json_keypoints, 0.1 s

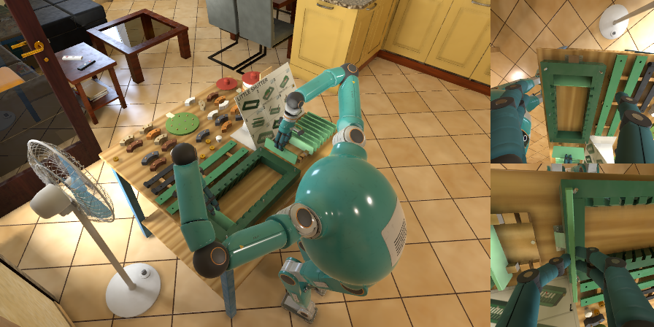R 359 -166 122, 5 22 -97, 11 97 22, 2, tips 0 -9 144, 12 10 146, -12 10 146. L 411 329 243, -2 -10 -99, 99 -11 -1, 126, tips 0 75 145, 12 -74 147, -12 -74 147. Base. Camera -82 760 1122, 38 -55 -74, -82 -57 0
{"right": {"points": [353.1, -191.7, 239.3, 357.6, -176.2, 119.9, 360.0, -155.1, 124.8], "thumb": [0.0, -8.9, 144.4], "index": [11.5, 9.9, 146.2], "middle": [-11.5, 10.0, 145.6]}, "left": {"points": [412.9, 340.6, 362.8, 483.3, 320.8, 242.8, 338.1, 336.7, 244.0], "thumb": [0.0, 75.1, 145.4], "index": [11.5, -74.0, 146.6], "middle": [-11.5, -74.0, 146.6]}, "base": [0.0, 0.0, 0.000]}

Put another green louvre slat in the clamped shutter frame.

{"right": {"points": [356.8, -151.7, 232.6, 363.4, -120.1, 116.5, 365.5, -101.5, 123.5], "thumb": [0.0, 15.5, 130.0], "index": [11.5, -10.5, 135.8], "middle": [-11.5, -9.3, 136.2]}, "left": {"points": [412.7, 340.7, 362.8, 483.1, 320.8, 242.8, 337.8, 336.7, 243.9]}, "base": [0.0, -0.1, 0.000]}
